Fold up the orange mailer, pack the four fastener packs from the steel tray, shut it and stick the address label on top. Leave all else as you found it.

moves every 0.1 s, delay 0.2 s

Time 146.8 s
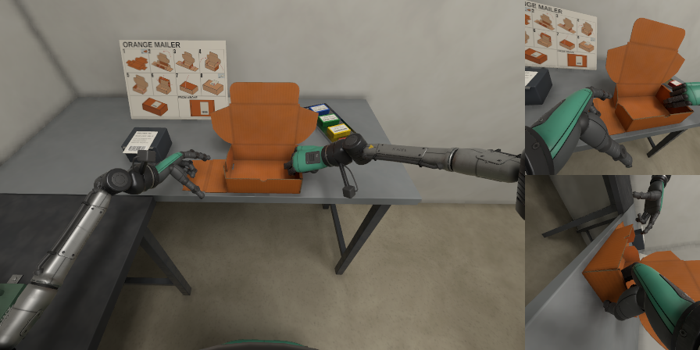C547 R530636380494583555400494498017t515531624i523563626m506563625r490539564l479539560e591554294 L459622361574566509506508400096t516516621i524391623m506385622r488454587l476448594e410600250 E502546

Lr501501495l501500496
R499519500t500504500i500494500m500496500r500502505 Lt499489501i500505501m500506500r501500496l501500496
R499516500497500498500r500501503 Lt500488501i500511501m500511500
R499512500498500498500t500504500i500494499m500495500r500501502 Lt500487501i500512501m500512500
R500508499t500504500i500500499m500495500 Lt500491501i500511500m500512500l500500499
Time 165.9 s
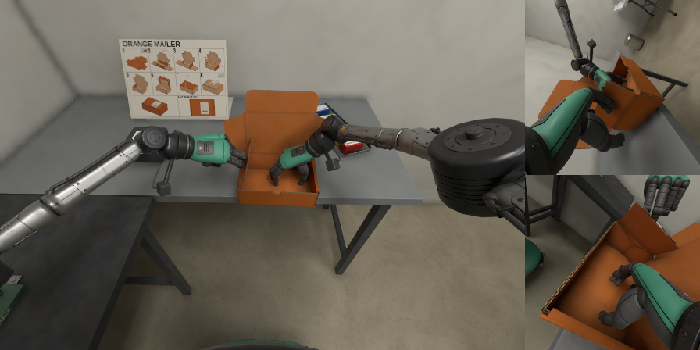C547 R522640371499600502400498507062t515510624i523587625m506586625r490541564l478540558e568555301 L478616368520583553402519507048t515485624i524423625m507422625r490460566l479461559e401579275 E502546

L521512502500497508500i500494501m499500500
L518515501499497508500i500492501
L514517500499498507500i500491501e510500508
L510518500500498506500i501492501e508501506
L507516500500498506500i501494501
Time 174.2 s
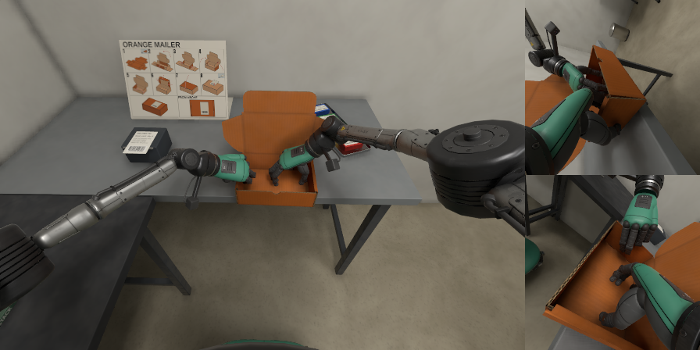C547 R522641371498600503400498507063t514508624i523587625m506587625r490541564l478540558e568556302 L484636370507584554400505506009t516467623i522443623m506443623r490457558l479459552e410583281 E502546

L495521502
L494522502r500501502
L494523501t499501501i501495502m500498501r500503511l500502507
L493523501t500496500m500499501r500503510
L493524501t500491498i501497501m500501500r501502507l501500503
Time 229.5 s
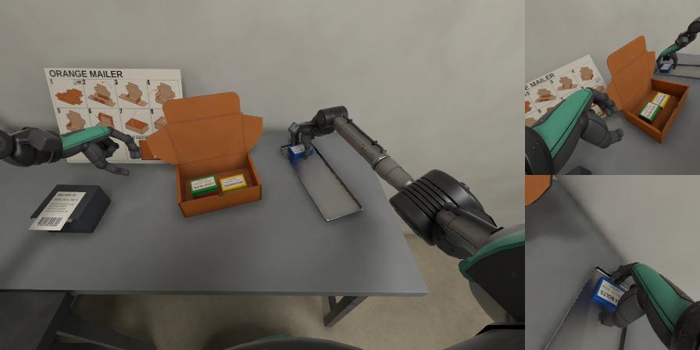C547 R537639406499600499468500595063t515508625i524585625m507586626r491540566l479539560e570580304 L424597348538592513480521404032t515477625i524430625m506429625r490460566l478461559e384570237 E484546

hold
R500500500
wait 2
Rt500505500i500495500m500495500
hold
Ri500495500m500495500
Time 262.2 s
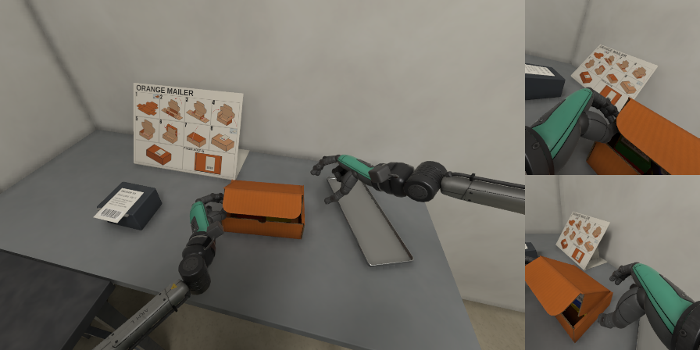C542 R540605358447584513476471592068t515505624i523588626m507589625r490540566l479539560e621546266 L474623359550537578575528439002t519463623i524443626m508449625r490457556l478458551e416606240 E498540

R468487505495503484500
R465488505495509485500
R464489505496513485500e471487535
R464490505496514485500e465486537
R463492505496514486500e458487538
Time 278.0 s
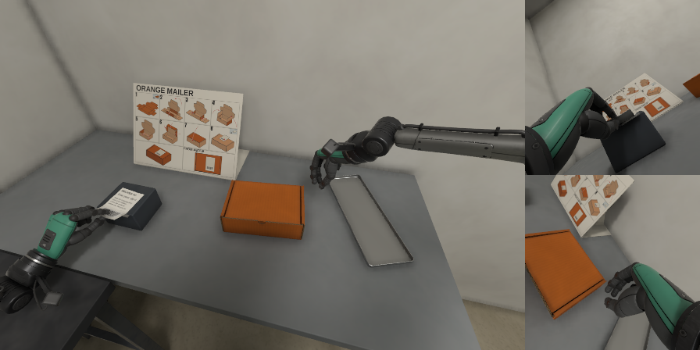C542 R541611365488599492466503594006t515536624i524558625m506557625r490540566l479539560e608537285 L396623348537541583483591463000t515458624i517447625m506456564r491459557l478459552e379559254 E498540

L498476492504500498500t501493498r500498499
L497473490504500498500
L502473490504500498500
L515477493503499498500
L530484498502499498500
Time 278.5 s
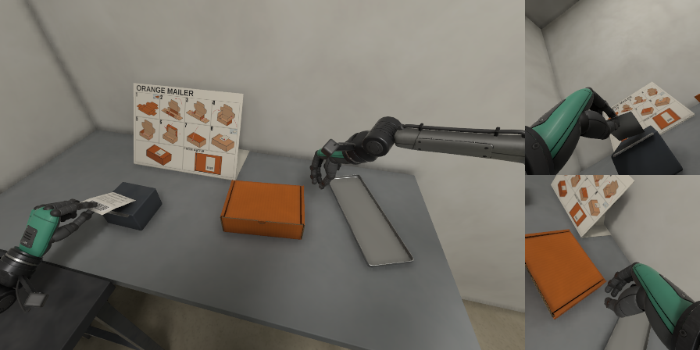C542 R541611365488599492466503594006t515536624i524558625m506557625r490540566l479539560e608537285 L395613345537535586486594468000t515458624i517447625m506455563r490457556l478458551e375554247 E498540

L540493503501498498500
L545499506500498498500e502502509
L548501507499498498500e503504513
L548501507499498498500e504506514
L547502506499497498500e506509517
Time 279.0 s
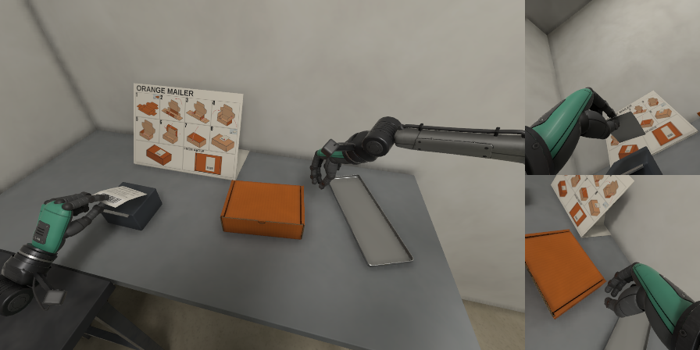C542 R541611366488599492466503594006t515536624i524558625m506557625r490540566l479539560e608538285 L407605344537531588490595471000t515458624i517447625m506455563r490457556l478458551e374551244 E498540

R500499500 L547502506499497498500
L548501506499498498500
L548502506499498498500
L547501507499498498500
L547501507499497498500e515515525
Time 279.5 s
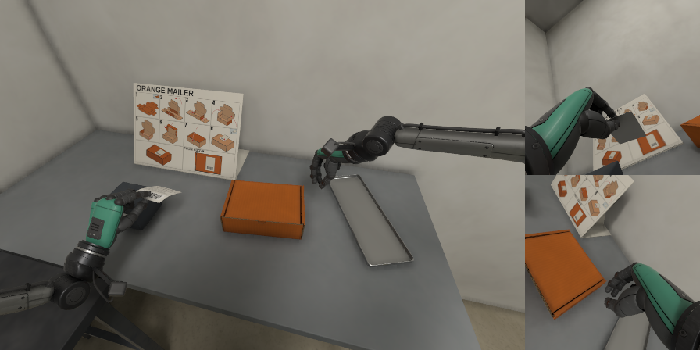C542 R541611366488599492466503594006t515536624i524558625m506557625r490540566l479539560e608537285 L433606347534531589495595469000t515458624i517447625m506455563r490457556l478458551e377555252 E498540

L547502507499497498500e518515527
L548502506499498498500
L547502506499498498500
L547501506499498498500
L547501506499497499500e527518524
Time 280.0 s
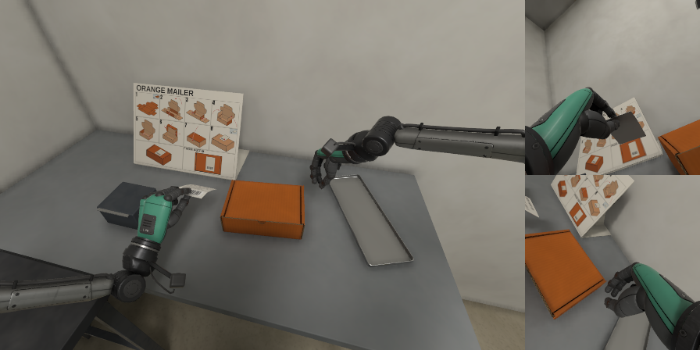C542 R541611366488599492466503594006t515536624i524558625m506557625r490540566l479539560e608537285 L457607351531531590500594467000t515458624i517447625m506455563r490457556l478458551e385563264 E498540

L548501507499497499500e530518524
L548501507499498498500t502494498e533518523
L548502506499498498500e535519520
L547501506499498498500e537518518
L547501506499497498500e539517516
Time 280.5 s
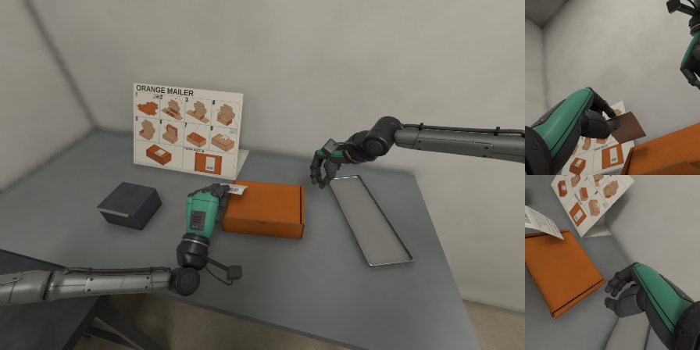C542 R541611366488599492466503594006t515536624i524558625m506557625r490540566l479539560e608537285 L481608354528532590504594466000t515458624i517447625m506455563r490457556l478458551e400573276 E498540

L547501506499497498500e541516514
L542501506e538513511
L525501503
hold
hold
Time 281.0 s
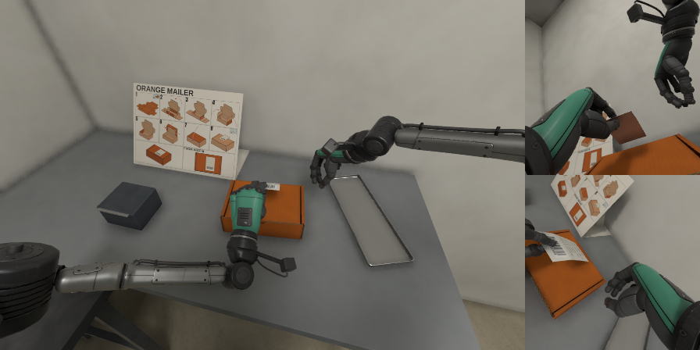C542 R541611366488599492466503594006t515536624i524558625m506557625r490540566l479539560e608537285 L504608357525532591509593465000t516458624i517447625m506455563r490457556l478458551e419581284 E498540

L499499500500500499500
hold
hold
R498500500 L501504499
R493501501 L501511499
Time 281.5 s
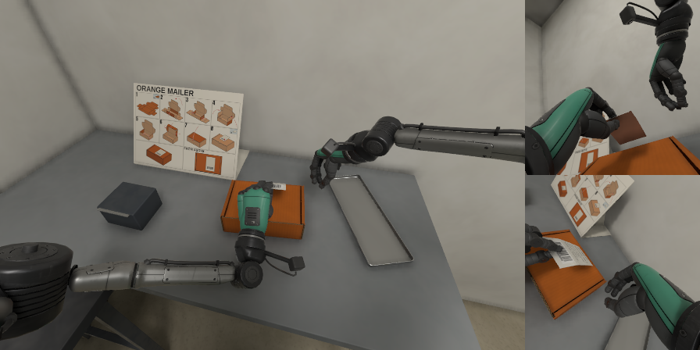C542 R541611366488599492466503594006t515536624i524558625m506557625r490540566l479539560e608537285 L506608357526532591509593464000t516458624i517447625m506455563r490457556l478458551e421582284 E498540

R490502501 L502515499500499500500
R489502502 L501516499
R490502502 L502514497499499501500
R490502501 L501512496498500501500
R490502501499499500500 L500511496t503493498i500506498
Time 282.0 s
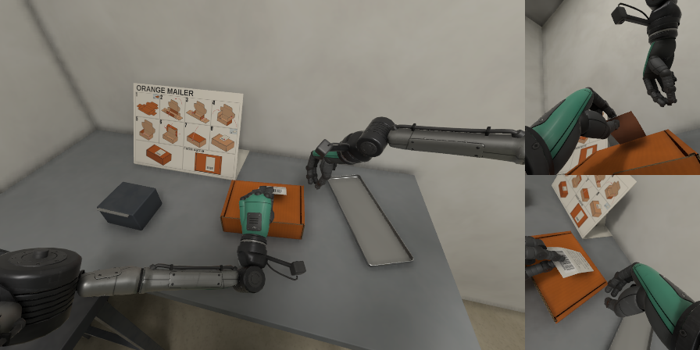C542 R537612366488599492466503594006t515536624i524558625m506557625r490540566l479539560e606538287 L507613357525532591510593465000t516458624i517447625m506455563r490457556l478458551e424585283 E498540

R489501501 L499510496498501500500
R490501502 L499509495497501500500
R490501502 L499508495497500501500e499500500
R490502502 L499509495497500501500
R489502501 L500509496
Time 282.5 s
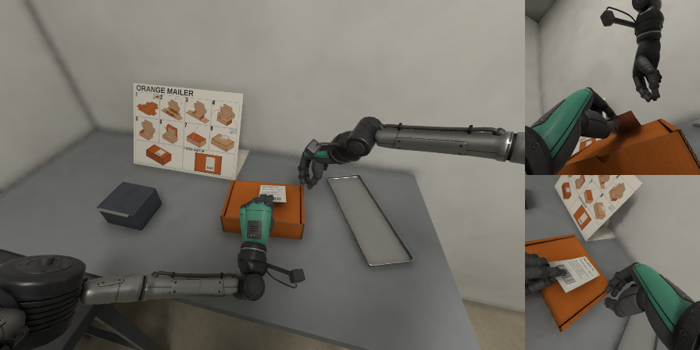C542 R532613367488599491465504594006t515536624i524558625m506557625r490540566l479539560e603538290 L507619355525536590509592461000t516458624i516446625m506455563r490457556l478458551e424586281 E498540

R481504501e488499509 L500506497
R471507501e479500515 L500502498499500500500
R462510501
R460512501
R467514501
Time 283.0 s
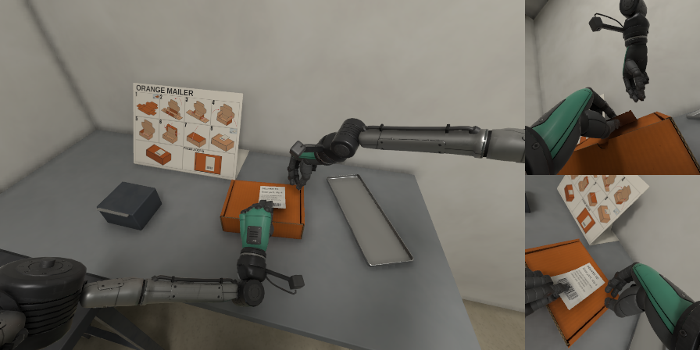C542 R524615368488599491465504594006t515536624i524558625m506557625r490540566l479539560e597539294 L507623353525539589508591459000t516458624i516446625m506455563r490457556l478458551e424587281 E498540

R477515501501500500500
R489516500
R496515499
R500513499
R500509500 L500500500
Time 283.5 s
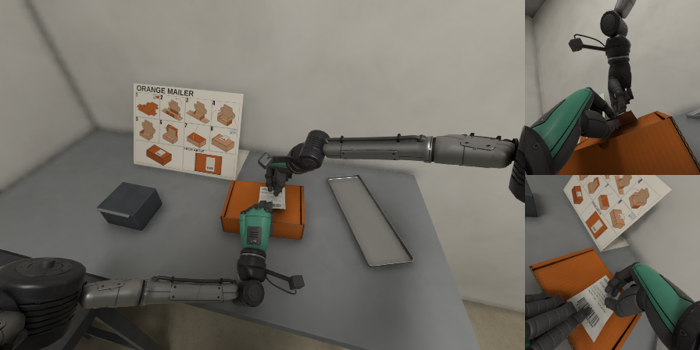C542 R510622368488599491465504594006t515536624i524558625m506557625r490540566l479539560e587543300 L507623353525539589508590458000t516458624i516446625m506455563r490457556l478458551e424587281 E498540

R501507500
R501509499
R501511499
R501512499
R502513499m500503502e498502501 Lt501490496i501506498
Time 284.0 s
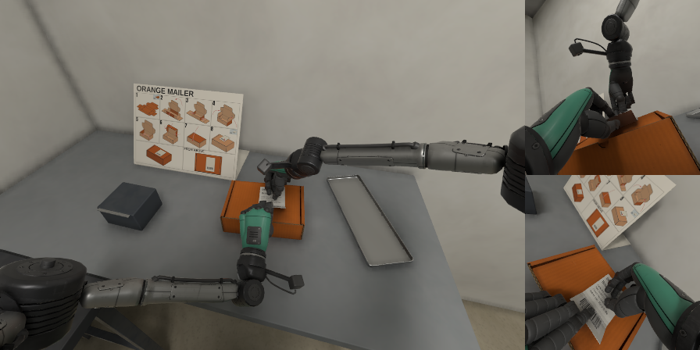C542 R509625369488599492465503594006t515536624i524558625m506556624r490540566l479539560e586545301 L507623354525539589508590458000t516459624i516447625m506455563r490457556l478458551e424587281 E498540

R502513498t501503500m500504503
hold
Rm500505503
Rm501505503
Rt501504499m501506503 Lt501494498i501504499
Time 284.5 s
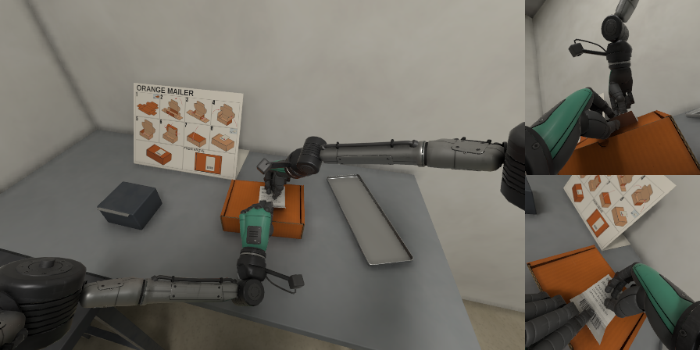C542 R509625369488599492465503594007t515535625i524558625m506555624r490540566l479539560e585544301 L507623354525539589508590458000t516459624i516447625m506455563r490457556l478458551e424587282 E498540

Rm501506504 L500498500t500499500i500501500
Rm500507504 L500497500t500501500i500499500
Lt500502500
Rt501504499m500508505 L500498501i500497500
Rt501504499 Lt501501499i500496500
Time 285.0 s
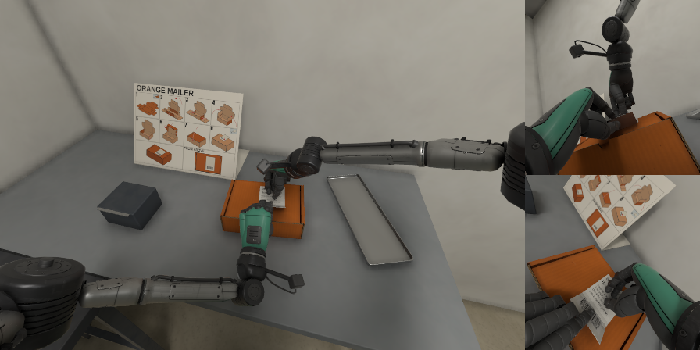C542 R509625369488599493465503594006t515535625i524558625m506555624r490540566l479539560e585544301 L507622354525539589508591458000t515462625i517447625m506455563r490457556l478458551e424587282 E498540

Rt501504499m501509505 L500499501t501505499i499492500m500500502r500501502l500501502
L500499501t500508499i498491500m500503504r500504503l500501504
Rm501511506 L500498500t500508499m500501507r500501505l500501503
Li499496500m500500504r500501503l501501505
Rm501512506 L500499501t501502499m500500503r500500506
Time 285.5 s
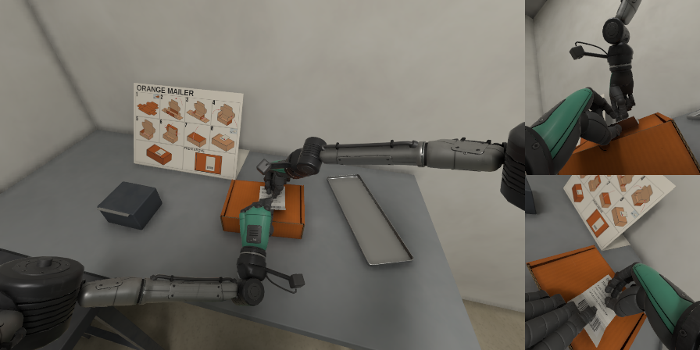C542 R509625369488599493465502594003t515538624i524557625m506554623r490540566l479539560e585544301 L507621354525539589508591458008t515471624i515438625m506457566r490459558l478459554e424587282 E498540

Rt500500501m501513507 Lm500500502r500501505l501501504
Rt500499501m501514508 Lt501500500m500500502r500500504
Ri500501501m501515508 Lt501499500m500500502r500500502
Rt500498500m501516507 Lm500500502
Rt500497500m501517507 Lt501498501m500500502
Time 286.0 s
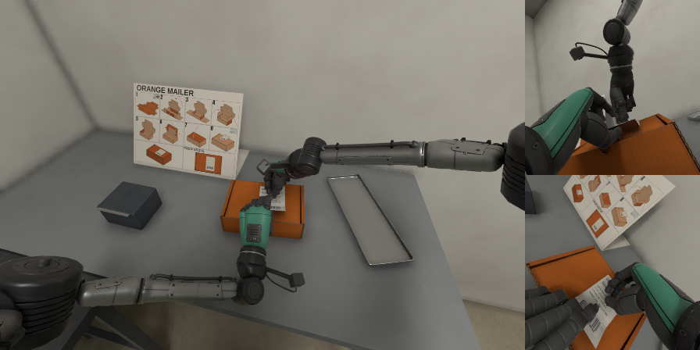C542 R509625369488599493465502594002t515539624i524558625m506554624r490540566l479539560e585544301 L507621354525539589508591458013t515474624i515435625m506457571r490460565l479461559e423586282 E498540

Rm501518508 L500501500m500500502
L500501499t501498501m500500502
Ri500499500m502519508 L500501499t501498500m500499502
L500500499
Rm502520508 L499500499t500499500
R502513498i499499499m502521508
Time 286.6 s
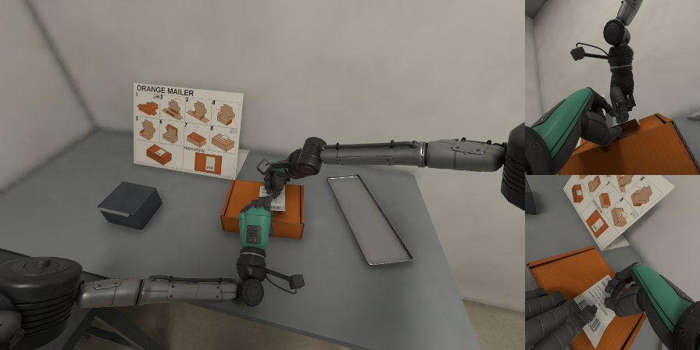C542 R509625369488599493465502594005t515536624i524558626m506554624r490540566l479539560e585544301 L507621353525539589508591458011t515473625i515435625m506458573r490460566l479461559e423587282 E498540

L500501500
Rm501522508 L500501500
Ri500501500 L500501499
Rm501523508 L499501498
Rm501524508 L499501496
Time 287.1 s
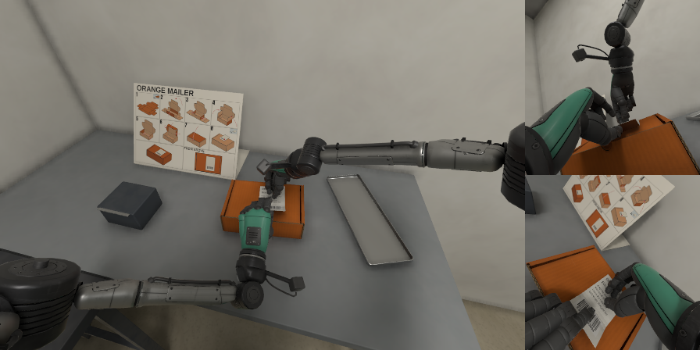C542 R509625369488599493465502594004t515536624i523557625m506555624r490540566l479539560e585544302 L506621352525539589508591458010t516471625i515435625m506457574r490460566l479461559e423587281 E498540

L499501495
Rm502524508 L497501495
Rm502525508 L495500495499500501500e493496500
L489498496498501502500e486491500
L482495498497502504500
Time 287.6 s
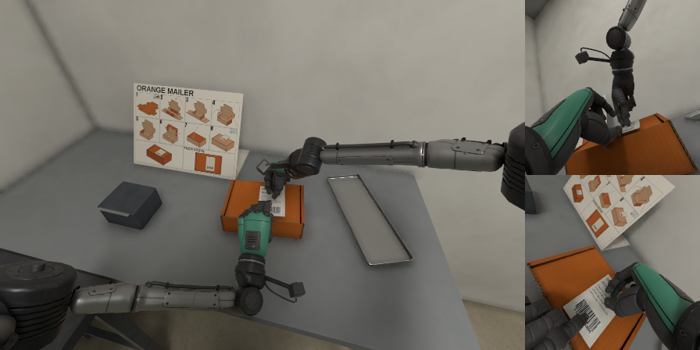C542 R509625369488599493465502594005t515536624i523558625m506556624r490540566l479539560e585544302 L506621349525539589508591458010t516471625i515435625m506457574r490460566l479461559e421587281 E498540

Rm502525508 L473494500496503506500
L468492502495503507500
L466491503494503507500
Rm502526508 L466490503494503507500e464473492
L464490504493503508500e464469490
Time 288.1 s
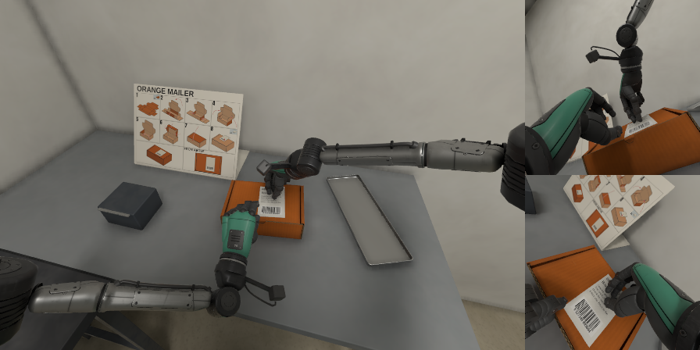C541 R509625369488599493465502594005t515536624i523558625m506556624r490540566l479539560e585545302 L497619347525544586501589454010t516471625i515435625m506457574r490460566l479461559e409581279 E498540

L462489507492504508500
L458487514490506508500
L454485520488508507500
Rm502526508 L451484525486509507500
L450483528485509506500
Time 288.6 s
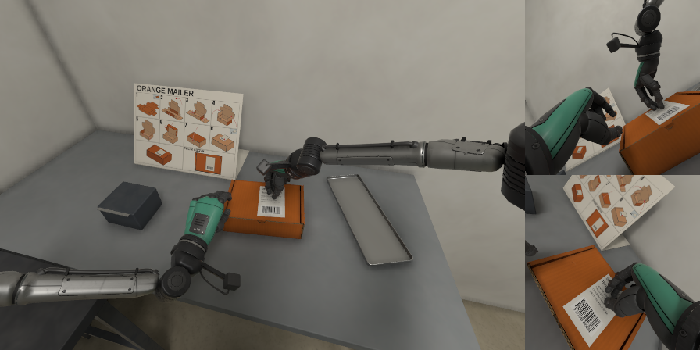C542 R509625369488599493465502594006t515536624i523558625m506556624r490540566l479539560e585544302 L477613348523559578484581443010t516471625i515435625m506457574r490460566l479461559e391565272 E498540

L450483530484510506500
L451483530484510506500
Rm502526508 L465488522488507504500
L484494511
hold
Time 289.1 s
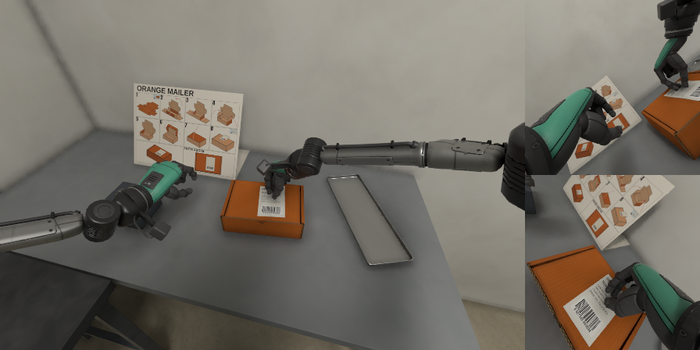C541 R509625369488599493465502594006t515536624i523558625m506556624r490540566l479539560e585544302 L453605360526578556465562430010t515471625i515435625m506457574r490460566l479461559e379548260 E498540

L500502502499501500500
Rm501527508
hold
hold
hold
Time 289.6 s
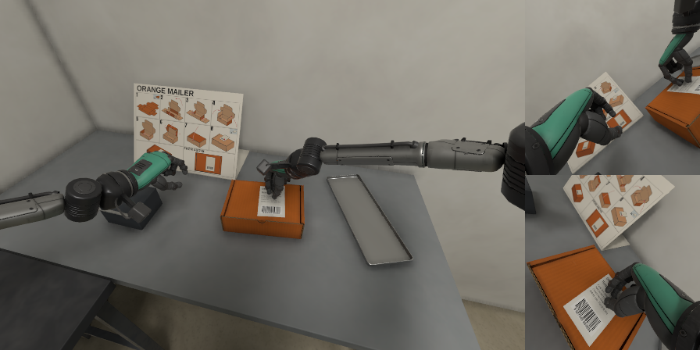C541 R509625369488599493465502594006t515536624i523558625m506557624r490540566l479539560e585544302 L448603362527582551462558428010t515471625i515435625m506457574r490460566l479461559e378545260 E498540

Rm502526508
L501503504
L501503505
L500503505
Rm502526508
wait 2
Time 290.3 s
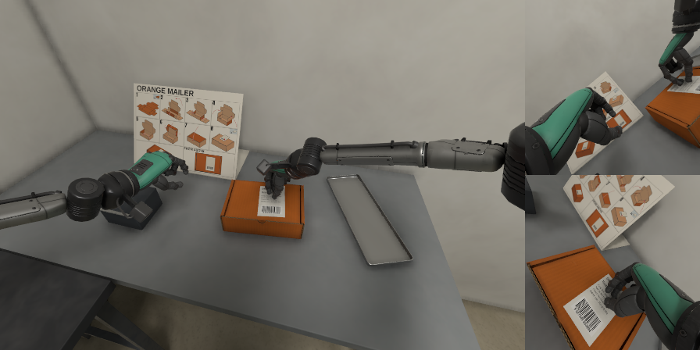C541 R509625369488599493465502594006t515536624i523558625m506557624r490540566l479539560e585544302 L449603363527582551462558428010t515471625i515435625m506457574r490460566l479461559e378545260 E498540

R501508499
R501503498
R500500492
R498499485m502521506
R496500475m502514504
R496503469m501505501
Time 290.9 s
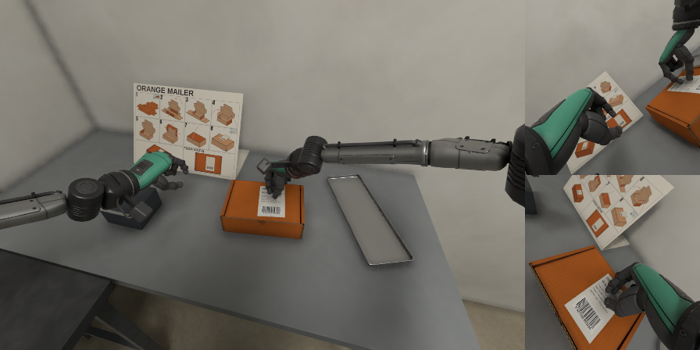C542 R510624368488599493465503594009t515536624i523558625m507563627r490540566l479539560e586544301 L449604363527582551462558428010t515471625i515435625m506457574r490460566l479461559e378546260 E498540

R496506470m500496499
R498508477m499489498e505501497
R499510486m499486497
R501512493m499484497
R502513497m499485496
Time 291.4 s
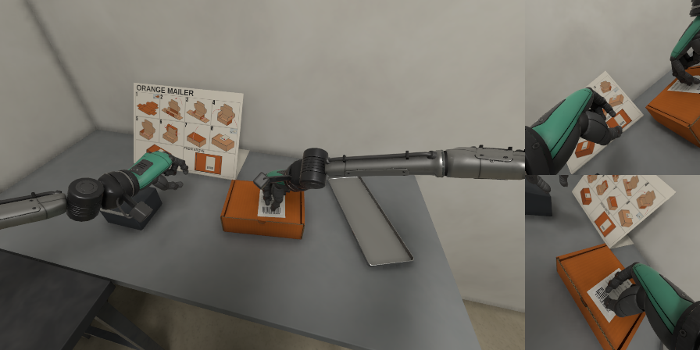C542 R508623356488599493465502594016t515536624i523558625m508577631r490540566l479539560e591544298 L449604363527582551462558428010t515471625i515435625m506457574r490460566l479461559e378545259 E498540

R502513497m499487497
R503507497m499490497
R503499496m499494499
R502492498
R500487499m499500501
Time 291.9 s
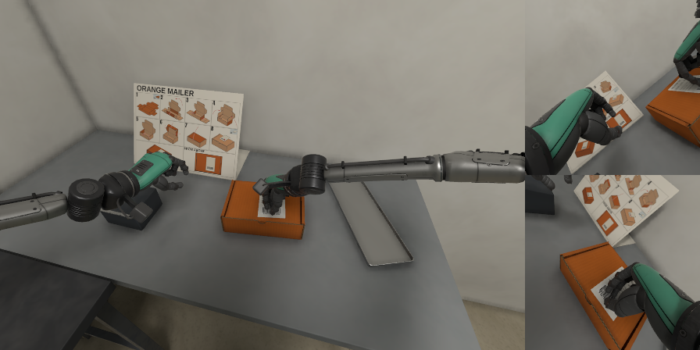C542 R508626355488599493465502594005t515536624i523558625m507555624r490540566l479539560e591545298 L449604363527582551462558427010t515471625i515435625m506457574r490460566l479461559e379546259 E498540

R500490500m500503501
Rm500504501
R500499500
hold
hold
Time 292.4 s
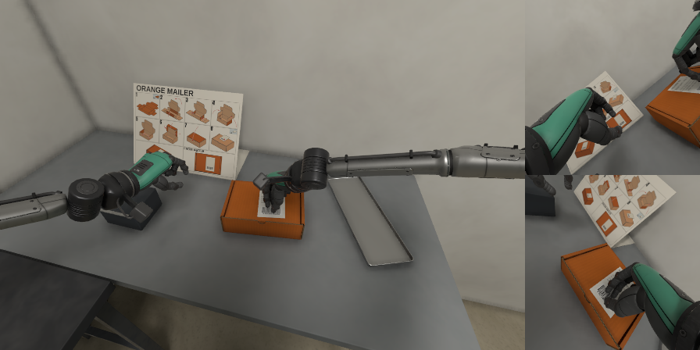C542 R508622354488599492465504594005t515536624i523558625m506556625r490540566l479539560e592543297 L449604363527582551462558427010t515471625i515435625m506457574r490460566l479461559e378546259 E498540

R502486500t500494500i500506500m500506500 L498497495t500505499i500495500
R507474500500500501500t500489500i500511500m500512500 L495494490t500511499i500489500
R522469499502500504500t500484500i500516500m500516500e525485484 L493491487t500516500i500484500
R539476498504499508500t500482500i500517500m500518500e538490472 L494491487t500518500i500483500
R550480498505499510500t500482500i500518500m500518500 L495491487t500518500i500483500
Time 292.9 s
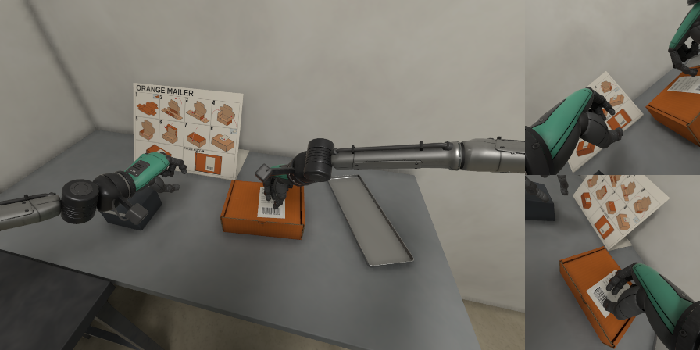C542 R510616354487599492465503594021t515529624i523565625m506565625r490540566l479539560e594540296 L447603360527582551462557427021t515478624i515428625m506456574r490460566l479461559e378545257 E498540

R554481499505499510500t500482500i500518500m500518500 L495492487t500518500i500483500
R553482499505500510500t500482500i500518500m500518500 L494493487t500518499i500483499
R552482499505500510500t500481500i500517500m500518500 L493493488t500515498i500486498
R551482499505499510500t500484498m500516500 L493492488
R548483499504499510500i500506499 L494492488t500504499
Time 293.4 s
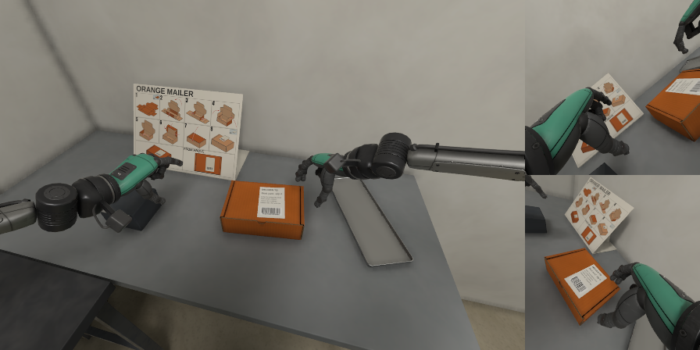C542 R534605354471596501465488593078t515501625i523594625m506594626r490540566l479539560e614538278 L444599354527582551462558428063t515506624i515400625m506456574r490460566l479461559e374543250 E498540

R532489500503500507500i500505499
R513495500 L499498497
hold
L499501501
hold
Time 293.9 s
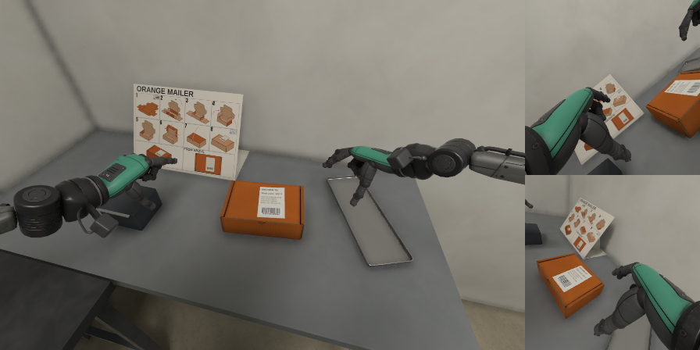C542 R550599354461592507466479592096t515488623i524606624m506607626r490540566l479539560e623539262 L442596350527582551462558428072t515512623i515395624m506456574r490460566l479461559e373542244 E498540

hold
hold
hold
L500499498
R500501499 L499498497
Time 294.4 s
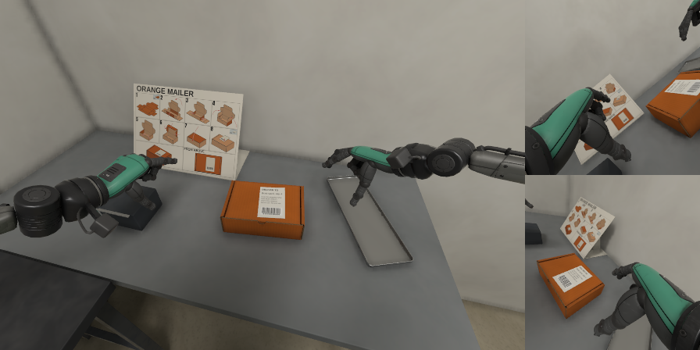C542 R549599354461592506466479592096t515488623i523606624m506607626r490540566l479539560e623539262 L442597350527582551462558428072t515512623i515395624m506456574r490460566l479461559e373542244 E498540

hold
hold
hold
hold
hold
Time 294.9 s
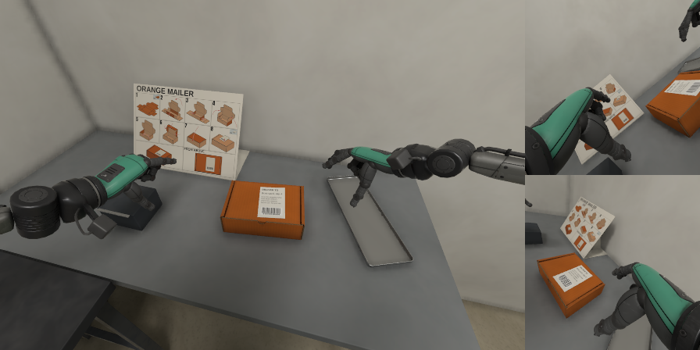C542 R550600353461592506466479592096t515488623i523606624m506607626r490540566l479539560e624539262 L442596349527582551462558428072t515512623i515395624m506456574r490460566l479461559e373542243 E498540

hold
hold
hold
hold
hold
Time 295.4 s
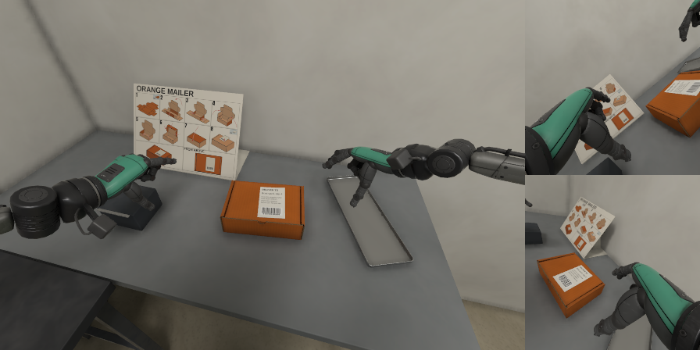C542 R550600353461592506466479592096t515488623i523606624m506607626r490540566l479539560e624539262 L442596349527582551462558428072t515512623i515395624m506456574r490460566l479461559e373542243 E498540

hold
